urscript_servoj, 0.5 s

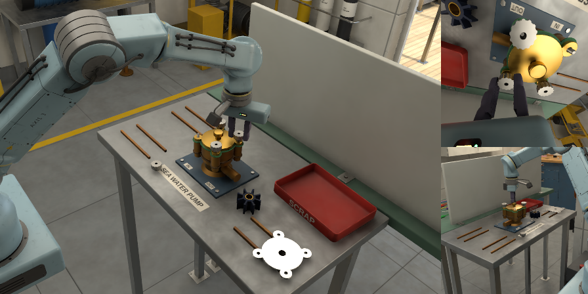R joints 37 40 32 79 -44 80 -56, 611 -183 118, 0 0 -100, -50 86 0, 25. Torso joints 478. Base. Camera 31 -811 717, 52 61 -60, 78 -63 4
servoj([0.6490, 0.6929, 0.5661, 1.3774, -0.7744, 1.3954, -0.9693])
rq_move(167)
set_torso([0.478])
set_base([0.000, 0.000, 0.0000])

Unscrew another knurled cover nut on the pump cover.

servoj([0.7623, 0.7330, 0.7421, 1.3832, -0.9175, 1.4450, -1.9478])
rq_move(201)
